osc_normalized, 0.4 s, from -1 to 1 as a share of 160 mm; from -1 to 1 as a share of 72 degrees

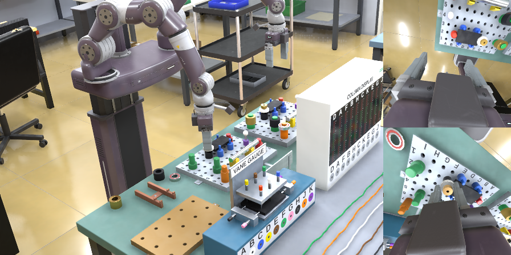R 441 -70 75, 0 0 -100, -64 77 0, 32. L 403 423 216, 0 0 -100, 0 -100 0, 94. Base. Camera 1440 -1141 892, -63 63 -46, 74 67 -10

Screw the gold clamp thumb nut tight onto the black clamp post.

[-0.003, 0.001, 0.001, -0.002, 0.003, 0.682, 0.31, 0.000, 0.000, 0.000, 0.000, 0.000, 0.000, -1.00, 0.000, 0.000, 0.000]
